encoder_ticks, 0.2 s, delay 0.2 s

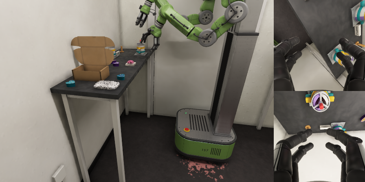R joints -5 2 68 70 118 150 34, 589 -149 1044, 43 5 -90, 0 100 5, 29, tips 18 -22 146, 18 23 146, -18 22 146, -18 -22 146. L joints -19 -34 64 94 142 115 -48, 481 62 914, 49 -16 -86, 74 -44 51, 85, tips 18 51 147, 18 -51 147, -18 -50 147, -18 50 147. Torso joints 667. Base. Camera 274 1233 1115, 22 -87 -43, -97 -24 -3
1989,2066,2826,2842,3396,3759,2435,29,18,-22,146,18,23,146,-18,22,146,-18,-22,146,1833,1659,2779,3123,3662,3354,1501,85,18,51,147,18,-51,147,-18,-50,147,-18,50,147,667,0,0,2048

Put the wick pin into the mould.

2074,2027,2969,2697,3354,3828,2301,29,18,-22,146,18,23,146,-18,22,146,-18,-22,146,1833,1678,2742,3144,3661,3356,1500,85,18,51,147,18,-50,147,-18,-50,147,-18,51,147,672,0,0,2048
